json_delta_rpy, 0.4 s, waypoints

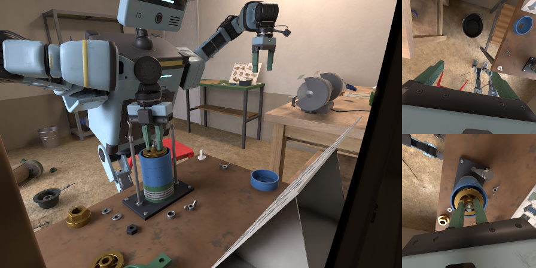R 425 -213 174, 2 0 -100, 86 51 2, 22. L 455 335 350, 0 0 -100, 0 -100 0, 110. Base. Camera 935 -555 422, -65 68 -34, 73 68 -2

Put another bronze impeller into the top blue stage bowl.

{"right": {"position": {"x": 0.2, "y": -0.1, "z": -22.3}, "rotation": {"roll": 0.0, "pitch": -0.1, "yaw": 0.0}, "grip": 0.12}, "left": {"position": {"x": 0.1, "y": 0.0, "z": -0.5}}, "base": {"forward": -0.2, "left": -0.1, "turn_left": 0.0}}
